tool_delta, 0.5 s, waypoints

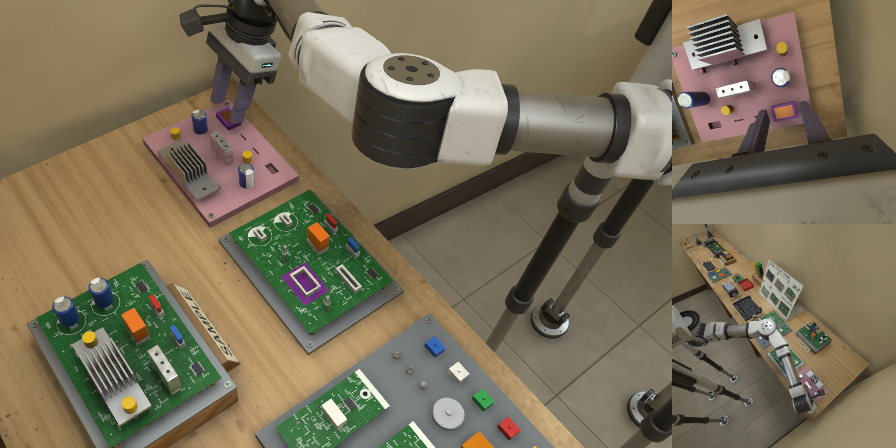R -114 726 754, -26 95 -20, -61 0 80, 43. Base. Camera 758, 5 80 60, 100 -7 0

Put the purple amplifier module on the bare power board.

R495499515500500500500 B500500500
